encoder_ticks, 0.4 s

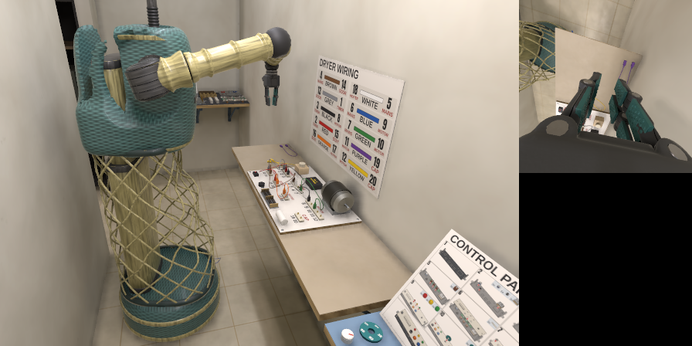R joints 106 -18 75 80 108 81 -11, 557 408 1126, 3 -12 -99, 97 24 0, 26. Torso joints 803. Base. Camera 441 -1426 1589, 3 89 -45, 100 -2 3
3255,1848,2904,2957,3277,2969,1924,26,803,0,0,2048

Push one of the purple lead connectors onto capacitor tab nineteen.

3161,1852,2828,2918,3212,2887,1887,26,803,0,0,2048
